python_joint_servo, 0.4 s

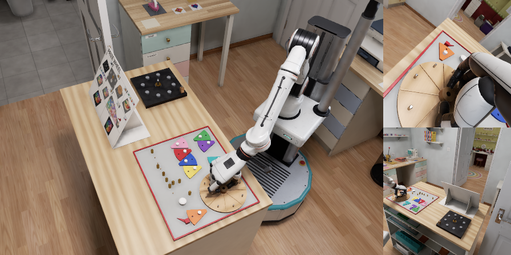R joints -11 20 113 -65 27 76, 675 56 14, 3 -1 -100, 92 -39 3, 17, tips 24 38 155, 25 92 157, 9 62 105, -14 57 94, -31 55 84. Torso joints 464. Base. Camera 1360 394 1267, -52 -40 -75, -65 75 5
arm.servo_j([-0.187, 0.347, 1.977, -1.141, 0.478, 1.335])
arm.gripper.move(0.017)
arm.move_thumb(0.024, 0.038, 0.155)
arm.move_index(0.025, 0.092, 0.157)
arm.move_middle(0.009, 0.062, 0.105)
arm.move_ring(-0.014, 0.057, 0.094)
arm.move_little(-0.031, 0.055, 0.084)
torso.move(0.464)
base.move(0.000, 0.000, 0.000)

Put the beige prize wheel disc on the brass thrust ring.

arm.gripper.move(0.000)
arm.move_thumb(0.024, 0.044, 0.153)
arm.move_index(0.026, 0.085, 0.154)
arm.move_middle(0.009, 0.062, 0.098)
arm.move_ring(-0.014, 0.057, 0.087)
arm.move_little(-0.029, 0.057, 0.078)
